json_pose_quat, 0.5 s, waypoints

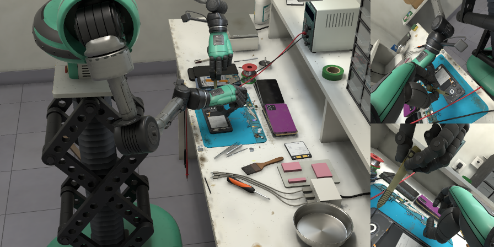R 427 52 814, 60 12 -79, 77 16 62, 15, tips 17 26 106, 17 68 108, 7 44 74, -10 40 66, -21 39 59. L 363 144 887, 3 -3 -100, 10 100 -2, 5, tips 15 -37 124, 23 -56 125, 6 -57 124, -10 -43 56, -22 -42 51. Base. Camera 75 -1509 1888, 9 81 -58, 99 -12 -1
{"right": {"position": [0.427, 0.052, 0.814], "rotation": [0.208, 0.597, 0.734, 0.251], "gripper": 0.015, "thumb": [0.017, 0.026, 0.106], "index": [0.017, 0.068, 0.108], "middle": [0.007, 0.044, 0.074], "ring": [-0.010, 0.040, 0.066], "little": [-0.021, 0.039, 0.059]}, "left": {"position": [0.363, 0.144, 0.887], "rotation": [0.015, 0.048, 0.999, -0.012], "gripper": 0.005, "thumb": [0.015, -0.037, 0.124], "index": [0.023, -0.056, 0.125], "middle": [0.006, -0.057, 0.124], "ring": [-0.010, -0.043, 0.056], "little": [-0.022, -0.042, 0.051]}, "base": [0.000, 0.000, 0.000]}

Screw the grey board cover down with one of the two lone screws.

{"right": {"thumb": [0.017, 0.025, 0.107]}, "left": {"gripper": 0.000, "thumb": [0.016, -0.044, 0.122], "index": [0.022, -0.052, 0.123], "middle": [0.006, -0.054, 0.123], "ring": [-0.011, -0.043, 0.056], "little": [-0.021, -0.041, 0.052]}}
